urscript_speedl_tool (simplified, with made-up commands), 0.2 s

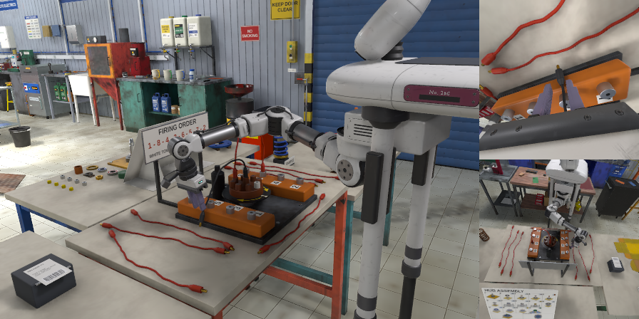R -162 569 1235, 21 97 11, -70 7 71, 28. Base. Camera 662, -1 31 95, 100 4 0

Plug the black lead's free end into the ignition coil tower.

speedl(in_tool([0.010, 0.009, 0.088, 0.14, 0.01, 0.01]), a=5)
rq_move(191)
set_base([0.000, 0.000, 0.00])
